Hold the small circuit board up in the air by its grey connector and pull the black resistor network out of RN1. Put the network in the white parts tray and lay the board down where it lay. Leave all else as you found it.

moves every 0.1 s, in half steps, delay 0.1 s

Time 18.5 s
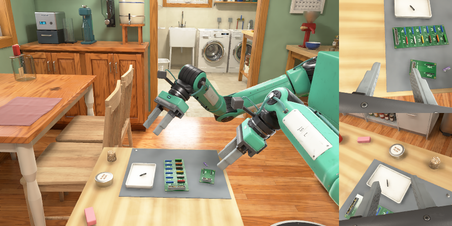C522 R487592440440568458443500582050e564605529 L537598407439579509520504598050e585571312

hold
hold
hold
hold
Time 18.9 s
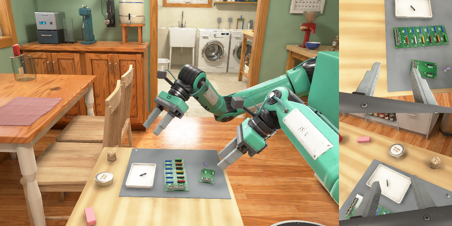C522 R487592440440568458443500582050e564605529 L537598407439579509520504598050e586570312

hold
hold
hold
hold
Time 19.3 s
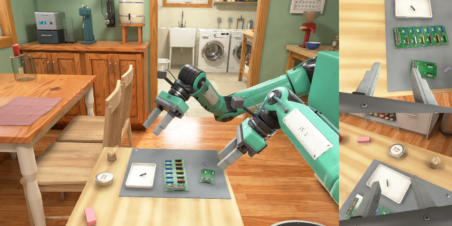C522 R487592440440568458443500582050e564605529 L537598407439579509520504598050e586570312

done
